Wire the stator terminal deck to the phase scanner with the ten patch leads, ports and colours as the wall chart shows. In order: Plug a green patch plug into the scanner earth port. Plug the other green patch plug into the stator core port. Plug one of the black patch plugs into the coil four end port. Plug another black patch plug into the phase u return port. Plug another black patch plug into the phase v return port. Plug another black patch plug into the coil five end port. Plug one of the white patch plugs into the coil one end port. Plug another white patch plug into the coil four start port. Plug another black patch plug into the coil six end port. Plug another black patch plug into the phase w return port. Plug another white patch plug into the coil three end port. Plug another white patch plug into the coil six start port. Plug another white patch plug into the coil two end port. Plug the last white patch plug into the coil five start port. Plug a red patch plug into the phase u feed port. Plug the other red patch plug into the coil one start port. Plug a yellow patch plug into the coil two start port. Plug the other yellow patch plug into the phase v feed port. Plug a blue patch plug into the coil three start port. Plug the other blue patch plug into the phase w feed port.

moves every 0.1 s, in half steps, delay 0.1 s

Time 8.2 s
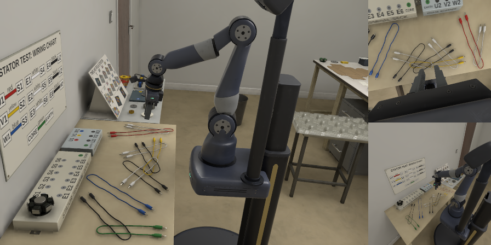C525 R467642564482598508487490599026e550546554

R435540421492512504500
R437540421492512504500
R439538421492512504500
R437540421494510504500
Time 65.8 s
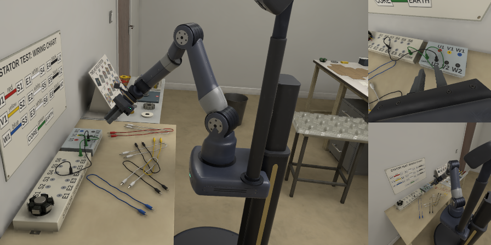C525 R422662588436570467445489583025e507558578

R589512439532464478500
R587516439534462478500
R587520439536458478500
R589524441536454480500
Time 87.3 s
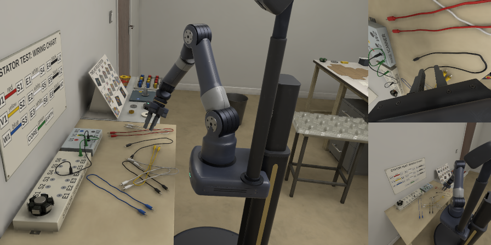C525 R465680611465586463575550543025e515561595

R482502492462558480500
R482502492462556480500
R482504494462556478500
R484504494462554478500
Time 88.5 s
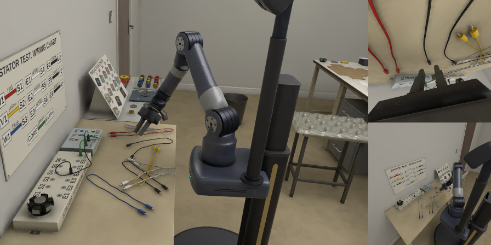C525 R453685607452571448573500432025e507571604

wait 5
R502498498
hold
hold
R500500498
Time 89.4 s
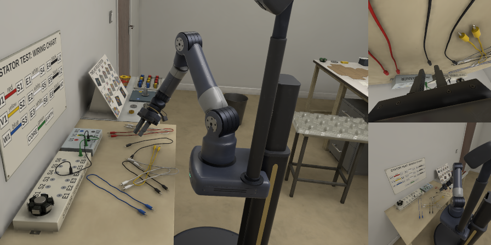C525 R453686607452571448573500432025e507571604

hold
R500500498
R494504492
R486510484
R476518476
R470524468500502500500
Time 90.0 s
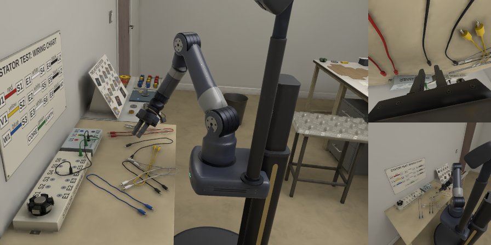C525 R451687605452571448573500432025e505572604

R470530468
R474534474
R484530482
R494522492
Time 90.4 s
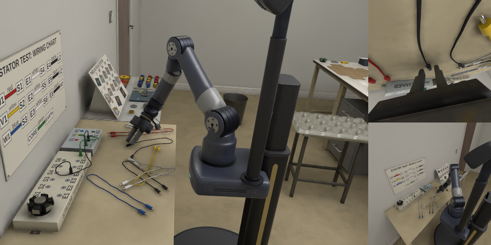C525 R444695598452571448573500431025e498576603

R500512498
hold
R500506500500500498474
hold
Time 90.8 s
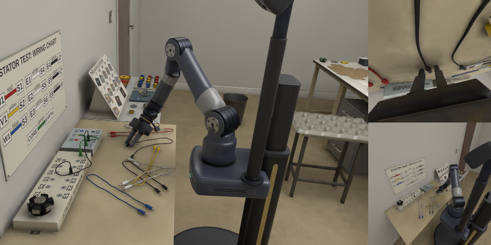C525 R444696597451570448573500431025e497578604

hold
R506506494
R506506496500500498500
R504506496
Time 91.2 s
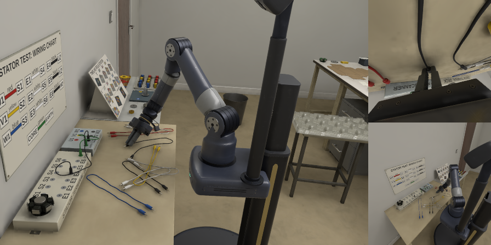C525 R443696598451570449572500431010e497578604

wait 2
R500492496
R496474496502498500500
R486448500508492506500
R480434502516484514500
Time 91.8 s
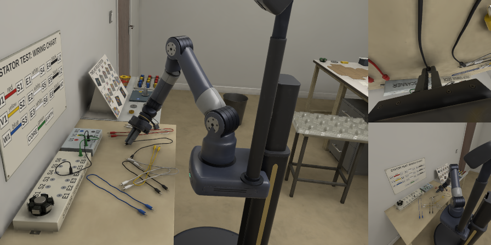C525 R443694597451571449573500431010e498576602

R478434502528472524500
R480442502538464532500
R480452504542460534500
R480456506544458534500
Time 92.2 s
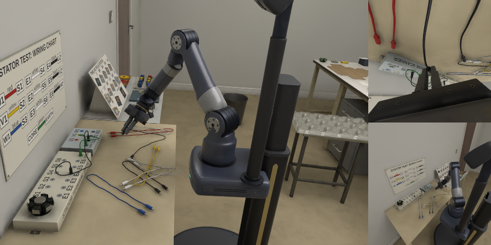C525 R438679598448572454583531454010e502567594

R480460506544458532500
R480460506544458530500
R478460506546458531500
R476462506548458531500
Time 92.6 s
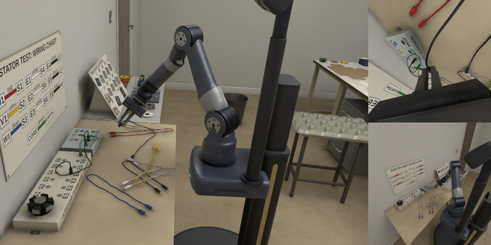C525 R433670599444573462580560497010e506562588

R472466506548458529500
R466470504548458527500
R460476502548458525500
R458484500550458525500
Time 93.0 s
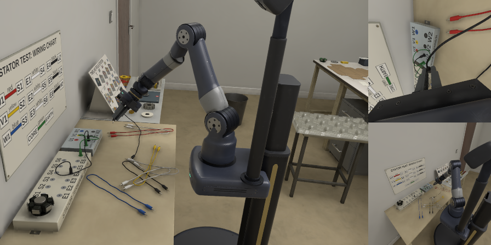C525 R426663600440574470559567545010e508559583

R456494500550458523500
R456502500550458523500
R456508498550458521500
R458512496552458519500
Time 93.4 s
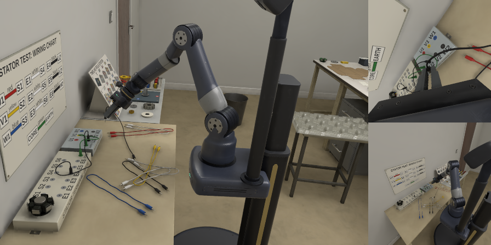C525 R416662600435573477528550582010e505560581

R458516496552458519500
R458522496552460517500
R454534495548464515500
R454546495538470512500
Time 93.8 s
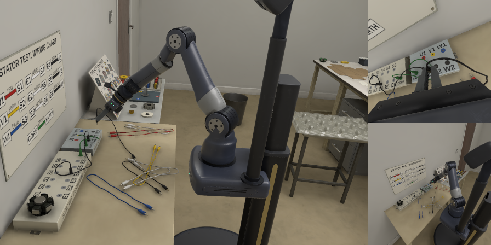C525 R406667599432572485495515599010e499563580

R468548496524482508500
R484544498
R494530498
R498520500
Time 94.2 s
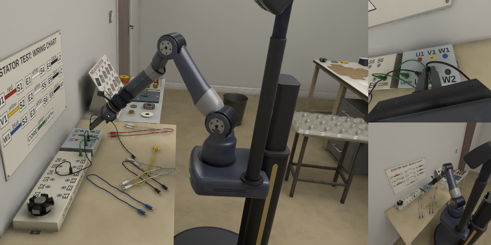C525 R400676598430571488483500599010e490570582

R500510500
hold
R502500500
hold
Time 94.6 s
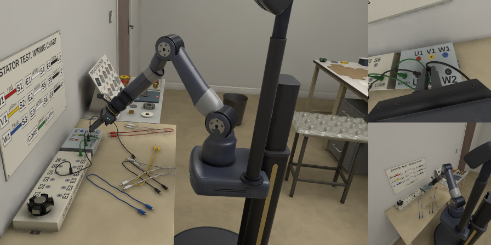C525 R399679598430571488483500599010e488572582

hold
hold
R504502502
R504508504
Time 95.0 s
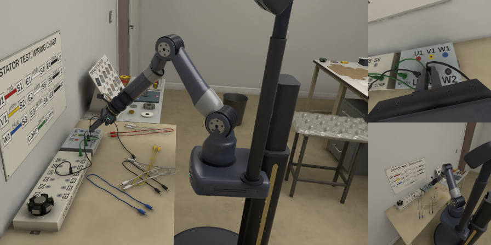C525 R399679599430571488483500599010e488572582

R502510502
R502510500
R502510500
R502510500
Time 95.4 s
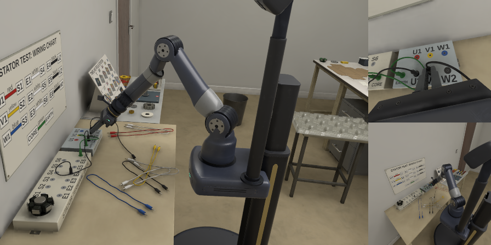C525 R399681599430571488483500599010e487573583

hold
hold
hold
R502514500
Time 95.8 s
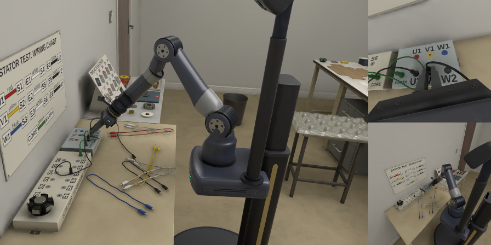C525 R399682599430570488483500599010e487574584

R502522500
R502524500
R502526500
R502524500
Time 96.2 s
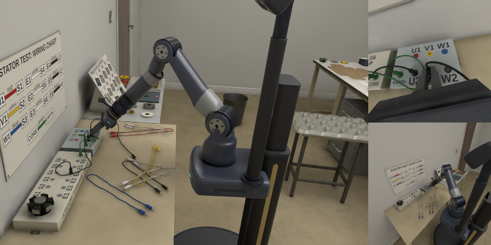C525 R399685599429570488483500599010e485575584

hold
hold
R502508500
R502498500
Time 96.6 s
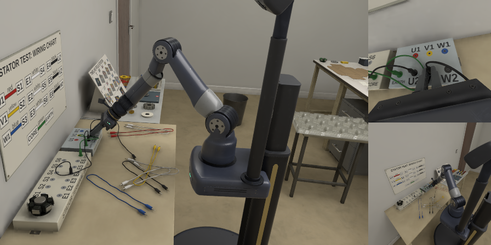C525 R399685599429569488483500599010e485576585

R504496500
hold
hold
R504496500500500498516
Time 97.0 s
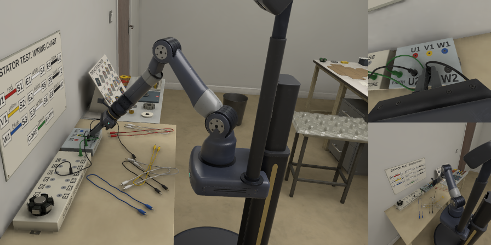C525 R399685599430571488483500599010e485575584

hold
hold
hold
R506492500
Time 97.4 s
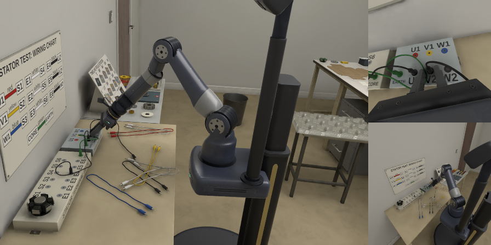C525 R400685599431571488483501599026e486575584

R516482502
R532466506
R546448509
R550430507494504502500
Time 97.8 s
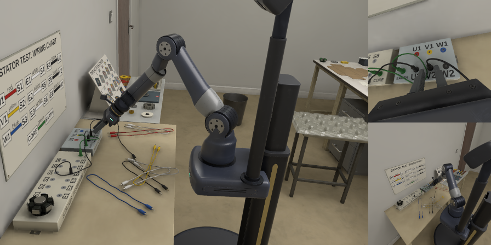C525 R404679600431571488483500599026e489572584

R546416505480508502500
R544420496462514496500
R546442483448516483500
R550466471440516471500
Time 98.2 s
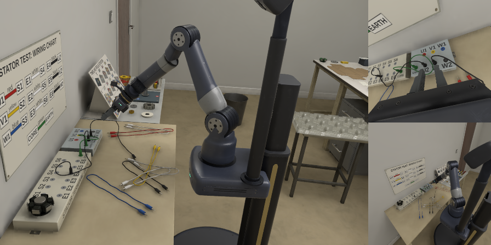C525 R413664600430569482490516598026e503561581

R556486467440516463500
R558500465446514455500
R558506463453514447500
R556514465457514442500
